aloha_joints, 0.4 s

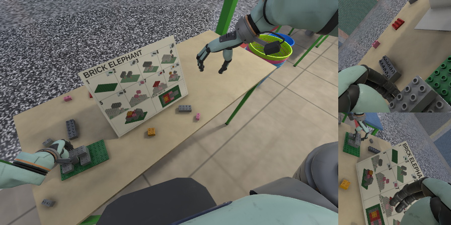R joints 80 98 -67 120 135 -62 -7, 419 -260 314, 0 0 -100, 51 86 0, 44, tips 12 11 104, 18 67 105, 3 67 105. L joints 74 74 -110 131 34 -74 138, 387 267 50, 0 -2 -100, -98 -18 0, 26, tips 13 -19 104, 17 -57 105, 4 -58 105. Torso joints 269. Base. Camera 115 -23 604, 53 -19 -83, -29 -96 3
[1.284, 1.296, -1.927, 2.284, 0.590, -1.288, 2.410, 0.32, 0.013, -0.019, 0.104, 0.017, -0.057, 0.105, 0.004, -0.058, 0.105, 1.403, 1.710, -1.161, 2.091, 2.364, -1.078, -0.117, 0.54, 0.012, 0.011, 0.104, 0.018, 0.067, 0.105, 0.003, 0.067, 0.105, 0.269, 0.000, 0.000, 0.000]

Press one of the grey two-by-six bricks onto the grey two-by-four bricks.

[1.278, 1.293, -1.925, 2.280, 0.585, -1.288, 2.412, 0.14, 0.015, -0.045, 0.095, 0.017, -0.041, 0.100, 0.004, -0.048, 0.101, 1.403, 1.709, -1.161, 2.090, 2.363, -1.078, -0.116, 0.55, 0.012, 0.010, 0.104, 0.018, 0.068, 0.105, 0.003, 0.067, 0.105, 0.269, 0.000, 0.000, 0.000]
